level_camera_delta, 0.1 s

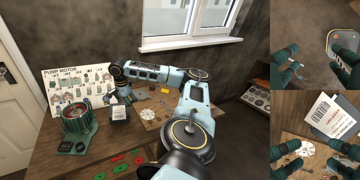R -47 421 484, 11 99 9, -69 1 72, 39, tips 19 -27 112, 19 27 112, -19 27 112, -19 -27 112. L -410 334 -321, 0 100 0, 47 0 88, 56, tips 19 36 131, 19 -36 131, -19 -37 131, -19 36 131. Base. Head -62 34. Camera 574, 0 57 82, 100 0 0

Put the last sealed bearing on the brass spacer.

R501500499500500500501t500500500i500500500m500501501r500500500 L501500499500500500499t500500500i500500500m500500500r500500500 B491479515
